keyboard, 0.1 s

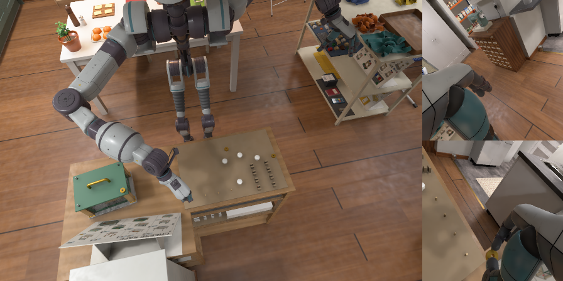R -176 1087 367, -7 100 7, 67 9 -74, 8, tips 25 35 134, 27 72 136, 9 56 79. L 572 800 978, 1 100 0, -96 1 27, 119, tips 22 14 152, 30 -130 154, 6 -130 154. Base. Camera 1210, -3 86 52, 100 4 0

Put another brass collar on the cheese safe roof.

R> a27 r6 s4 e2 x8
